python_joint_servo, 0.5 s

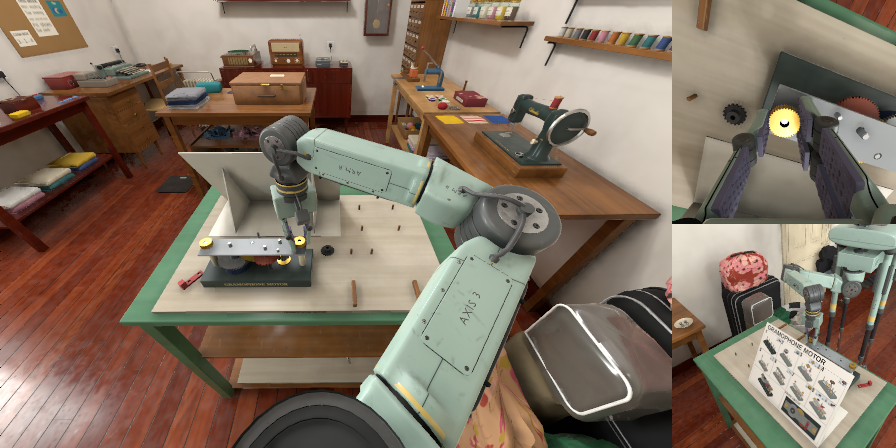R joints 58 103 -77 113 -72 96 -133, 660 7 895, 0 1 -100, -19 98 1, 26. Torso joints 580. Camera 238 -14 1316, 73 -12 -67, -16 -99 0
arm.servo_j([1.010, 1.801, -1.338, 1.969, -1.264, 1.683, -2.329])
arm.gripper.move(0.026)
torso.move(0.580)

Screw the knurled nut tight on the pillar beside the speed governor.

arm.servo_j([1.034, 1.909, -1.401, 1.970, -1.193, 1.581, -1.263])
arm.gripper.move(0.000)
torso.move(0.578)
